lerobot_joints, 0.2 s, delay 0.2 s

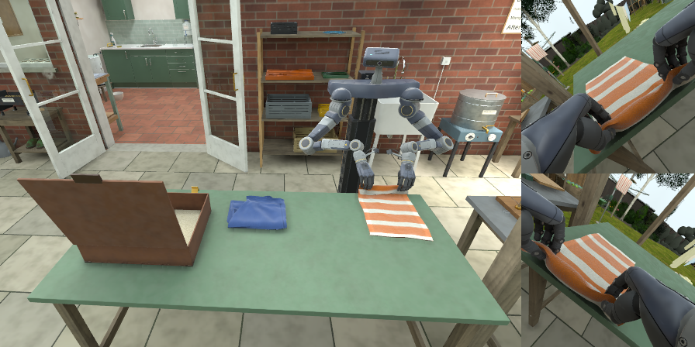R joints 55 46 -98 114 14 -66 56, 472 -82 849, 14 15 -98, 98 14 16, 1, tips 15 41 122, 18 57 125, 4 56 124, -13 51 122, -27 53 109. L joints 54 49 -100 112 15 -62 57, 477 81 845, 15 -15 -98, -97 17 -17, 4, tips 15 -39 123, 18 -58 126, 4 -58 124, -13 -53 122, -28 -54 109. Torso joints 549. Base. Camera 1811 -606 1744, -85 -5 -52, -5 100 -2
{"right_j1.pos": 54.8, "right_j2.pos": 45.8, "right_j3.pos": -98.3, "right_j4.pos": 113.8, "right_j5.pos": 14.0, "right_j6.pos": -65.7, "right_j7.pos": 55.5, "right_grip.pos": 1, "right_thumb_x.pos": 14.9, "right_thumb_y.pos": 41.0, "right_thumb_z.pos": 122.5, "right_index_x.pos": 17.6, "right_index_y.pos": 57.4, "right_index_z.pos": 125.4, "right_middle_x.pos": 3.7, "right_middle_y.pos": 55.9, "right_middle_z.pos": 124.1, "right_ring_x.pos": -12.6, "right_ring_y.pos": 51.2, "right_ring_z.pos": 121.9, "right_little_x.pos": -27.4, "right_little_y.pos": 53.2, "right_little_z.pos": 109.4, "left_j1.pos": 54.3, "left_j2.pos": 48.8, "left_j3.pos": -99.9, "left_j4.pos": 112.2, "left_j5.pos": 15.0, "left_j6.pos": -62.5, "left_j7.pos": 57.2, "left_grip.pos": 4, "left_thumb_x.pos": 14.6, "left_thumb_y.pos": -39.1, "left_thumb_z.pos": 123.1, "left_index_x.pos": 18.4, "left_index_y.pos": -57.6, "left_index_z.pos": 125.5, "left_middle_x.pos": 3.7, "left_middle_y.pos": -57.8, "left_middle_z.pos": 124.1, "left_ring_x.pos": -12.6, "left_ring_y.pos": -52.8, "left_ring_z.pos": 122.0, "left_little_x.pos": -27.5, "left_little_y.pos": -54.4, "left_little_z.pos": 109.3, "t1.pos": 548.9, "forward.pos": 0.0, "left.pos": 0.0, "turn_left.pos": 0.0}

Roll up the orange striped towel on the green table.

{"right_j1.pos": 42.6, "right_j2.pos": 54.4, "right_j3.pos": -83.3, "right_j4.pos": 102.4, "right_j5.pos": 39.4, "right_j6.pos": -74.7, "right_j7.pos": 49.5, "right_grip.pos": 0, "right_thumb_x.pos": 18.6, "right_thumb_y.pos": 65.2, "right_thumb_z.pos": 110.9, "right_index_x.pos": 19.4, "right_index_y.pos": 38.4, "right_index_z.pos": 117.6, "right_middle_x.pos": 4.4, "right_middle_y.pos": 50.0, "right_middle_z.pos": 121.3, "right_ring_x.pos": -12.6, "right_ring_y.pos": 50.9, "right_ring_z.pos": 121.8, "right_little_x.pos": -27.3, "right_little_y.pos": 53.2, "right_little_z.pos": 109.4, "left_j1.pos": 42.9, "left_j2.pos": 57.9, "left_j3.pos": -86.8, "left_j4.pos": 101.3, "left_j5.pos": 42.0, "left_j6.pos": -70.9, "left_j7.pos": 50.6, "left_grip.pos": 0, "left_thumb_x.pos": 18.6, "left_thumb_y.pos": -67.1, "left_thumb_z.pos": 110.3, "left_index_x.pos": 19.4, "left_index_y.pos": -38.6, "left_index_z.pos": 117.5, "left_middle_x.pos": 4.1, "left_middle_y.pos": -49.7, "left_middle_z.pos": 121.5, "left_ring_x.pos": -12.5, "left_ring_y.pos": -52.4, "left_ring_z.pos": 121.8, "left_little_x.pos": -27.5, "left_little_y.pos": -53.4, "left_little_z.pos": 109.3, "t1.pos": 549.0, "forward.pos": 0.1, "left.pos": 0.0, "turn_left.pos": 0.0}
